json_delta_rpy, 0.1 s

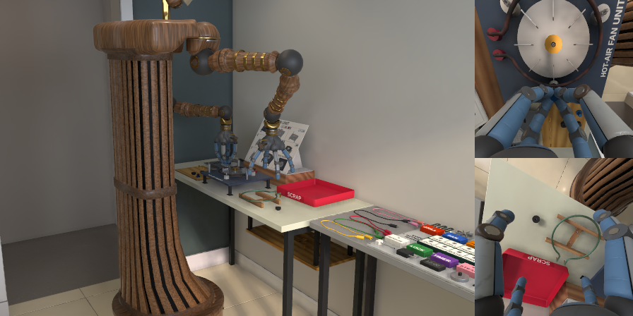R 378 -387 179, 0 0 -100, 42 91 0, 195, tips 0 -109 179, 110 0 179, 0 110 179, -110 0 179. L 468 107 127, 0 0 -100, -78 -63 0, 9, tips 0 14 178, 14 -1 180, 0 -15 179, -16 0 179. Base. Camera -1232 -2184 789, 60 77 -22, 79 -61 0

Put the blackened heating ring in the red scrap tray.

{"left": {"position": {"x": 0.4, "y": 0.5, "z": 1.3}, "grip": 0.00}}
